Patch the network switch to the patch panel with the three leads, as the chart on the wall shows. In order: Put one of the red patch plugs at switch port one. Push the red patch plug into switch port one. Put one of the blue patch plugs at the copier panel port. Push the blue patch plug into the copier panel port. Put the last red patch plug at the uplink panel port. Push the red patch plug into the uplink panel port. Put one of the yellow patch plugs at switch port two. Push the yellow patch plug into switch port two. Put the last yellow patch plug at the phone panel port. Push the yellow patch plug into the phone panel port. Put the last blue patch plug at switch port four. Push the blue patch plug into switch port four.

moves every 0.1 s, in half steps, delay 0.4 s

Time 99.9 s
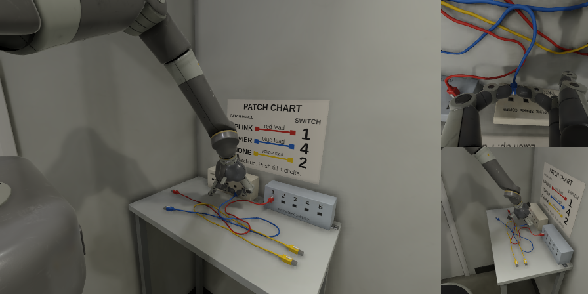C514 R517591435519590539412498548007t500483658i530601674m500513660r470594677e458453363

R507500508
R513498515499502502500t500506497m500490495r500501499
R515500519m500490494
R514498518
R513500513
R510498510
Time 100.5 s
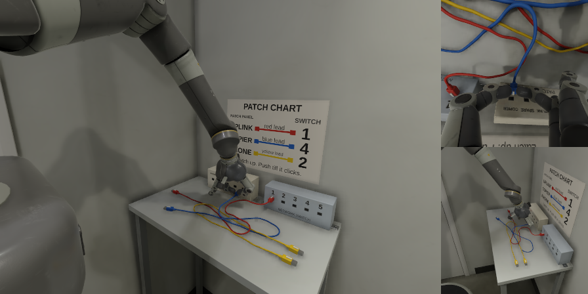C514 R518591436519590539413498548007t500483658i530601674m500513660r470593677e458454364

R507500508
R506500505
R505500504501500498500
R505498504500500497500t500507496m500489494
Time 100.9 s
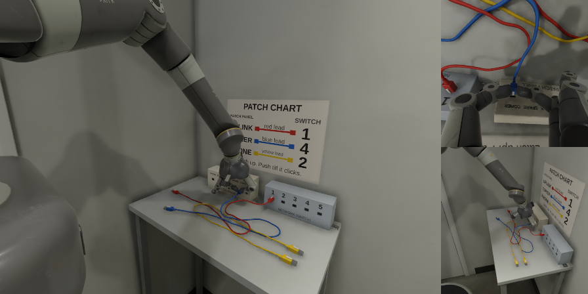C514 R521590440519590538413498549007t500482659i530601674m500513660r470594676e457458366

R505498506498500496500t500508495m500487493
R504498508t500510494m500485491
R504498508503500502500t500511494m500483490
R507500508507500508500t500512493m500481489
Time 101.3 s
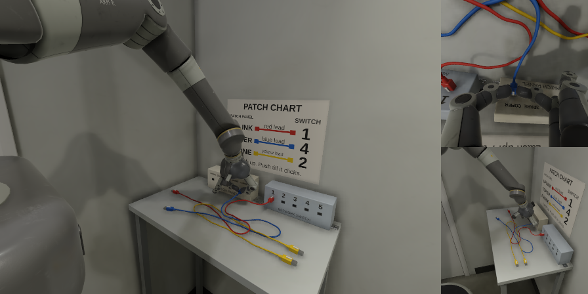C514 R521590441519590538413498549007t500482659i530601674m500513660r470594676e457459366

R508498509504500505500t500513492m500479487
R505498509498500499500
hold
hold
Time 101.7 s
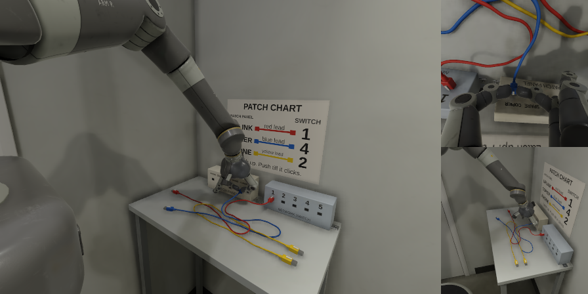C514 R522590442519590539413498549007t500483658i530601674m500513660r470594676e456460366

hold
Rt500507497i500503498m500489494
R503498502t500499500i500501500m500499500
Rt500498500m500501500
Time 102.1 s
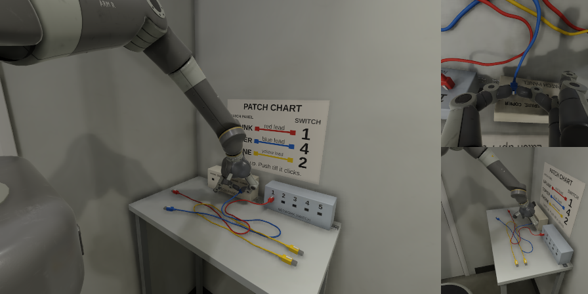C514 R522590442519590538413497549007t500483658i530601674m500513661r470594676e457460366

R502500501t500497500m500503500
R496504492503502502500t500495500m500505500
R490506487505504506500i500507496m500506500r500509496
R490508487509506512500t500498500i500513491m500504500r500516491
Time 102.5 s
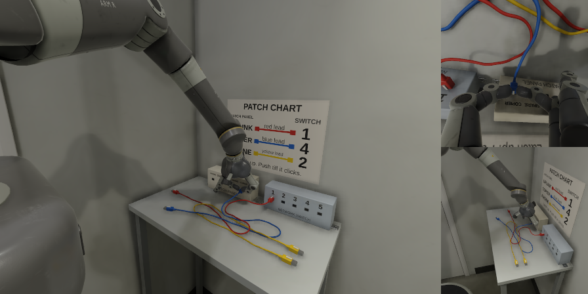C514 R522590442519590539413497549007t500483658i530601675m500513661r470594676e457460366

R491512488509506515500i500511492r500517491
R495512491507506513500i500510493m500500499r500516490
R496508495507504511500i500512491r500513491
Ri500510492r500511491
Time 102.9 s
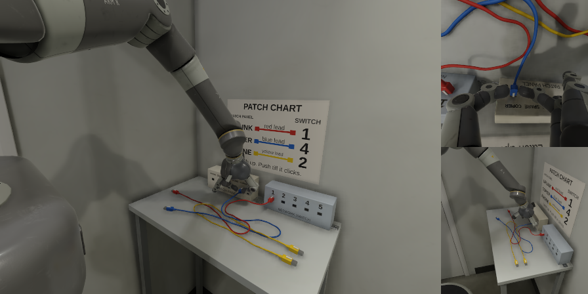C514 R521591441517590541414493551017t500478658i530605672m500519661r470599674e459458365

Ri500506494r500508493
Ri500504496
Ri500503497
R500500500t500505499m500496500r500501499
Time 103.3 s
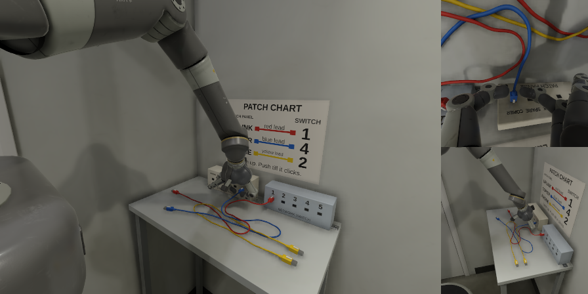C514 R520593439511589545417483554017t500478658i530620662m500519660r470618663e468456363

R499500502500506500500m500495500
R495500504500510500500
Rt500504500m500496500
R498500503500502500500t500502499i500503498m500496498r500499502
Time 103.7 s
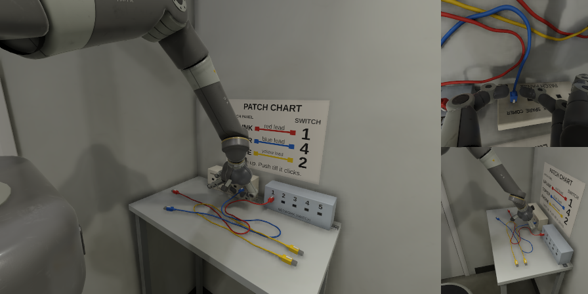C514 R520593439510589545417483553017t500478658i530621661m500519660r470624657e468456363

R500500503t500501500i500504497m500499500r500501500
R504500505t500501499i500502498m500496499r500499501
R507498508t500504498i500497502m500492497r500494505
R508496509t500506497i500492507m500490495r500491508
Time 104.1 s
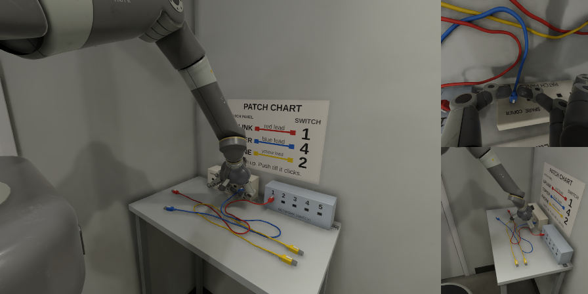C514 R519593440512589545420483557007t500483658i530621660m500514660r470624657e467456363

R510494513t500500501i500505496m500503501r500505496
R511494516m500504502
R512494517t500500502i500508493m500505502r500506495
R512494517r500503497
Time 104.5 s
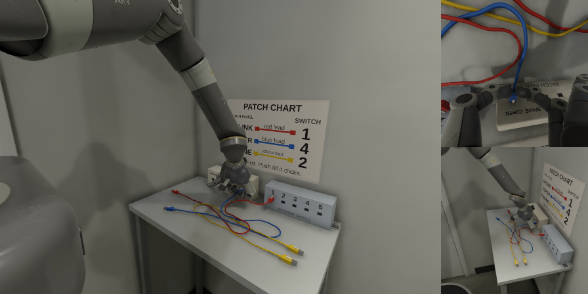C514 R519594441512589544420482557002t500485657i530619662m500510659r470618662e466457364

R509496512t500500502m500501500
R509494512i500501499m500499500
Rt500499502r500503497
R509494512501500498500
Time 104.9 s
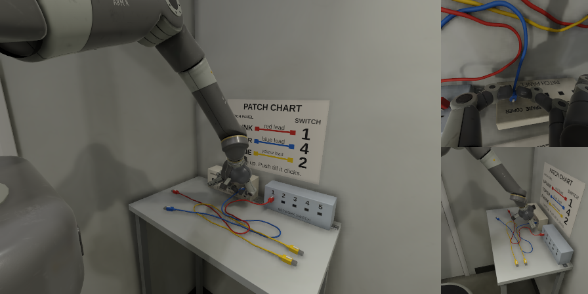C514 R520593442512589544420482557005t500485657i530624658m500514660r470624657e466458364

hold
Rt500494502i500502498m500504500
R507494508t500486504m500509500
R502490504t500484504
R501484498t500485503
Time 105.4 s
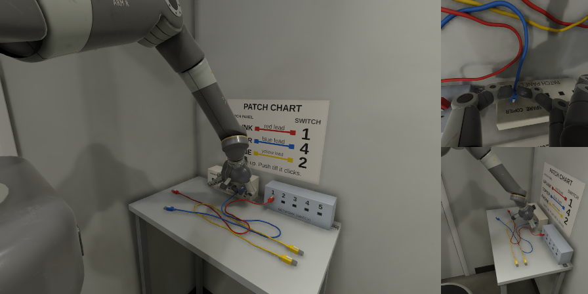C514 R520593442512589544420483557004t500486657i530623658m500513660r470622659e466459364

R499480494t500488502
R488470493500496500500t500500498
R481460498500492500500t500504498
R471468505498482499500t500506498
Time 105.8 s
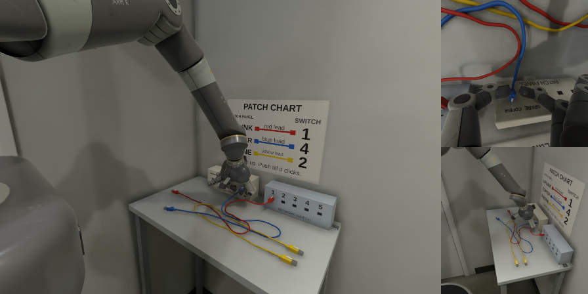C514 R520592442513589545420483557017t500479658i530623659m500520660r470622659e465457364

R464486510498470496500
R456496514500464497500
R451502515498464499500
R448502515500464497500
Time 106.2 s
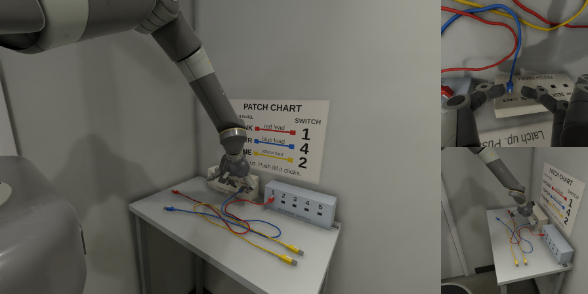C514 R518586441512588545418483555027t500471659i530623659m500522660r470622659e464452362

R446502517500464497500
R446500517500464497500
R446502517500462497500
R445502518501464498500
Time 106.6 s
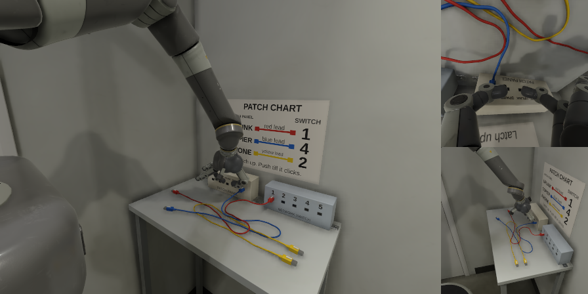C514 R508584444502589546407485533023t500475658i530623659m500522660r470622659e463450361

R444502517501464498500
R444500517501464498500
R445500518502464497500
R446502517502464497500
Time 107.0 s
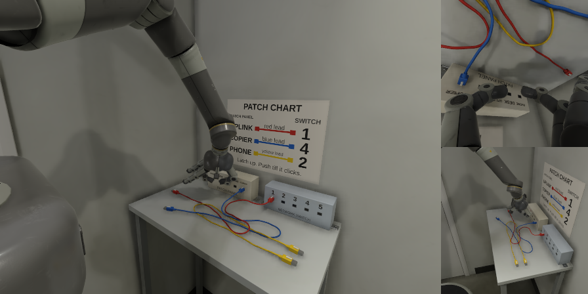C514 R496584448491589545401488504023t500475658i530623659m500522660r470623659e462451362

R446502517501464498500
R445502515501464498500
R445502518502462497500
R446504517502464497500e498520509
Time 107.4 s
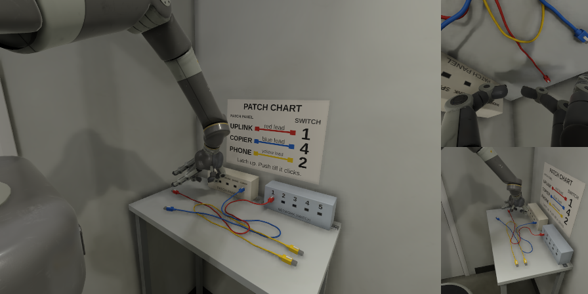C514 R483585452481589542403490477023t500475658i530623659m500522660r470623659e460453363

R448510515501464498500
R446522517503464500500
R445534518503466500500
R452536516503472500500
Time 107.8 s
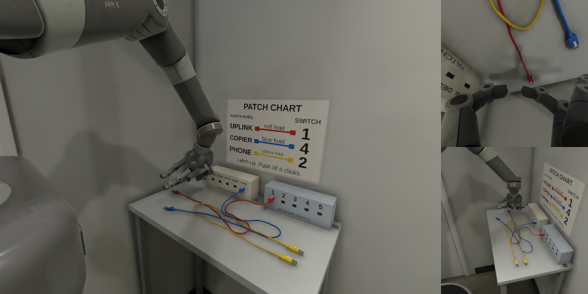C514 R470585455472589536414493450023t500475658i530623659m500522660r470623659e458457365

R466528511503480500500
R485514503501490498500
R497504500
hold
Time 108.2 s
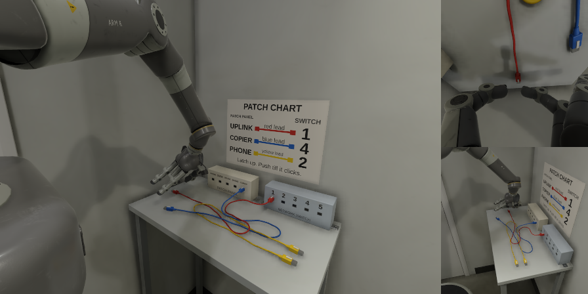C514 R458590459464589528431495428023t500475658i530623659m500522660r470623659e457465368

hold
R500510500502498501500
R500522500
R501526498500498500500
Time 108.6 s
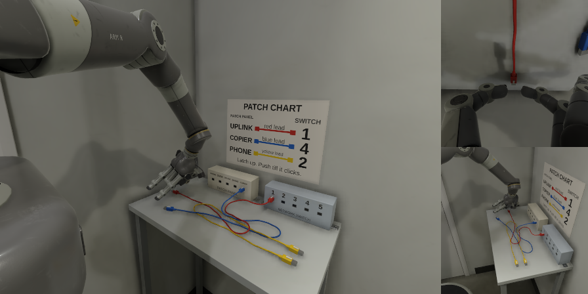C514 R453594460462589526438496421023t500475658i530623659m500522660r470623659e455470370

R501522498500498500500
R502520501
R500518500
R500510500
